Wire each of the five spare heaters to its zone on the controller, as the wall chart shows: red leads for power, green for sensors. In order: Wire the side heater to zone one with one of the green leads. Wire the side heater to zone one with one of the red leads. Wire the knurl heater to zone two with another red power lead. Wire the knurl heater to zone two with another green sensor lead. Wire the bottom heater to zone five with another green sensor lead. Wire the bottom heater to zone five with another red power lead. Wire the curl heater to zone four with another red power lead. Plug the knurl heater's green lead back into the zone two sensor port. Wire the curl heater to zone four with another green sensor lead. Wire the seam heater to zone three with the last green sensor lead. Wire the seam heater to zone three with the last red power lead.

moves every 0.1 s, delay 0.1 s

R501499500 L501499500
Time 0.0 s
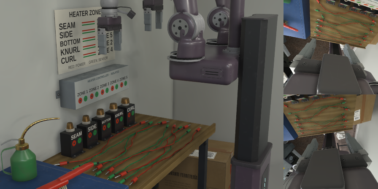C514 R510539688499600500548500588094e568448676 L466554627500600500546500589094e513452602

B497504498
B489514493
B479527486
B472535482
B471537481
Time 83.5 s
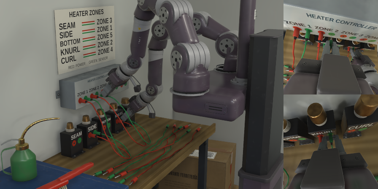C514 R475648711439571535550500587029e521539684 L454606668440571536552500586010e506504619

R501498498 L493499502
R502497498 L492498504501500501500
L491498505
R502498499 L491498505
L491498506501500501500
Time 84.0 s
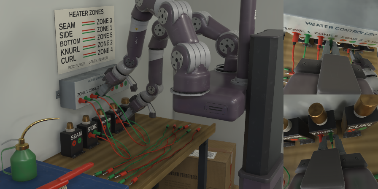C514 R476647710439571535550500587029e522538684 L451606669440572536552500585010e504505620

R500499500
hold
L493498504
hold
hold
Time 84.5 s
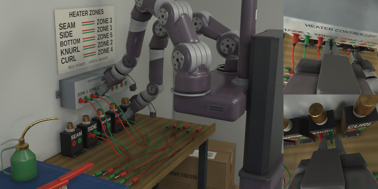C514 R476647710439571535550500587029e522538684 L450606670440572536552500585010e504505620

hold
R499501500
R498501500
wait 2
L494498504
hold
L493498505
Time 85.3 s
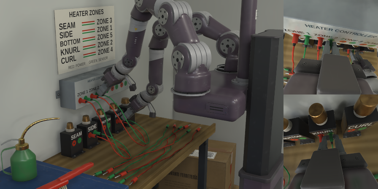C514 R475647710439571535550500587029e521539684 L450606670440572536552500586010e503505620

L491497506502500503500
L491497506
hold
hold
hold
L494497504
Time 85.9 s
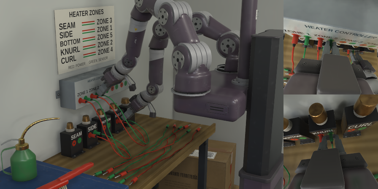C514 R475647710439571535550500587029e521538684 L450606670440571536552500586010e503506620

L497498502501500501500
L500499501
L502499499
L502499499500501500500
hold
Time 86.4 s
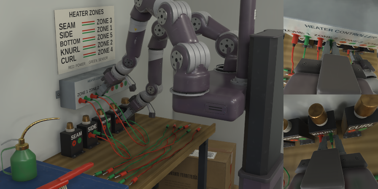C514 R475647710439571535550500587029e521538684 L450606670440571536552500586010e504505620

L502499499
hold
L502499499500500500518
R504497498
R507494496
R512490494500501500500 L502498498
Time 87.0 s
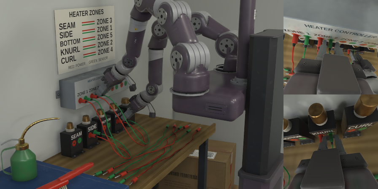C514 R476646710439571535550500587029e522537683 L450606670440571536552500586028e504505620

R517489491500502500500 L504497497
R521489489500505500500 L509493494
R526490488500508500500 L515489489500499500500
R531489488501510500500 L521486481500495500500
R534490487501512500500 L525487473500490500500
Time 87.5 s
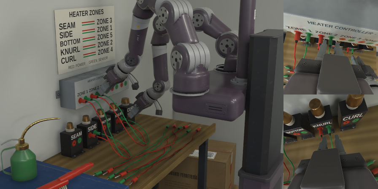C514 R487641705443571540557500582029e523531679 L455603667440571535551500586028e509500617

R534492488500513500500 L525490467500486501500e521489490
R532494491500514500500 L522494462500483501500e520492492
R528495496501514500500 L515499461500481501500e513495497
R524497500501514500500 L506503462500481500500
R520500503500514500500 L500507462499481500500
